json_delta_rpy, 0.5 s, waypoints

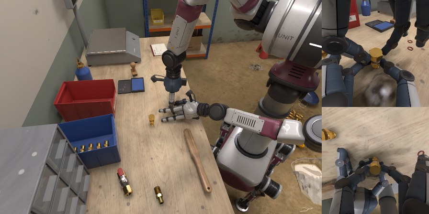R 347 -393 958, 0 0 -100, -86 -51 0, 23, tips 0 -22 144, 23 95 136, 0 18 146, -23 93 137. L 349 -388 927, 6 -92 -38, -100 -4 -8, 14, tips 0 17 143, 23 -78 145, 0 -14 145, -23 -87 141. Camera 870 -47 1575, -54 -43 -73, -61 79 -1

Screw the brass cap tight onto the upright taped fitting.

{"right": {"position": {"x": 0.3, "y": 0.6, "z": 0.1}, "rotation": {"roll": 0.1, "pitch": 0.0, "yaw": -41.7}, "grip": 0.23, "thumb": {"thumb_x": 0.0, "thumb_y": -2.9, "thumb_z": 0.0}, "index": {"index_x": 0.0, "index_y": 2.4, "index_z": -2.5}, "middle": {"middle_x": 0.0, "middle_y": 3.6, "middle_z": 0.4}, "ring": {"ring_x": 0.0, "ring_y": 3.4, "ring_z": -2.7}}, "left": {"position": {"x": -0.1, "y": 0.5, "z": -0.2}, "rotation": {"roll": -0.1, "pitch": 0.1, "yaw": 0.2}, "grip": 0.00, "thumb": {"thumb_x": 0.0, "thumb_y": -25.9, "thumb_z": -13.9}, "index": {"index_x": 0.0, "index_y": 0.4, "index_z": 0.2}, "middle": {"middle_x": 0.0, "middle_y": 39.5, "middle_z": -25.2}, "ring": {"ring_x": 0.0, "ring_y": -1.9, "ring_z": -1.3}}}
